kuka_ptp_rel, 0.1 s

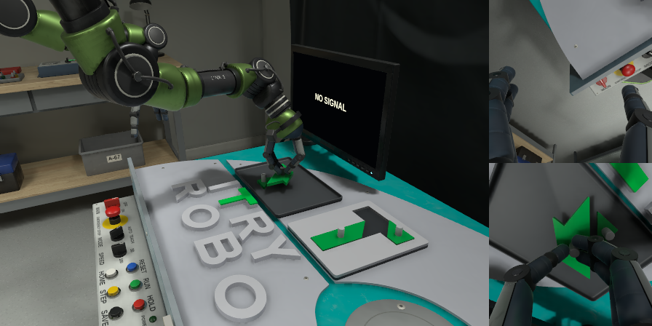R joints 25 15 70 -39 -73 -102, 503 -487 56, 0 0 -100, 8 100 0, 4, tips 0 -10 145, 12 10 146, -12 13 146. L joints -29 42 39 20 -116 32, 545 -78 134, 0 0 -100, -100 0 0, 126, tips 0 75 145, 12 -74 147, -12 -74 147. Torso joints 769. Camera -307 -676 459, 85 31 -42, 32 -95 -5

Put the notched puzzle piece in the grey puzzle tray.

R: PTP_REL {A1 -0.12, A2 0.27, A3 -1.13, A4 -0.18, A5 0.60, A6 0.66}
R: GRIP(2.1)
